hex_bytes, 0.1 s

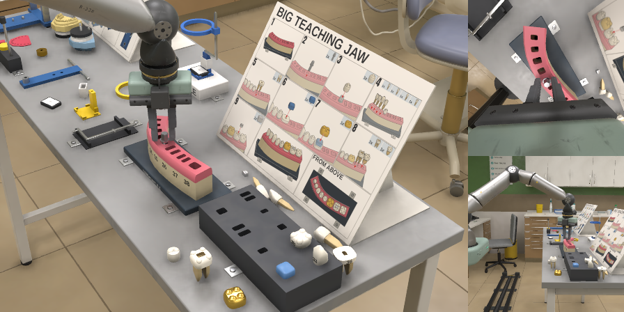R -136 718 1136, -1 100 0, 100 1 6, 21. Camera 809, 0 56 83, 100 0 0

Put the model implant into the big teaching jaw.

7FD802800800800801CC6
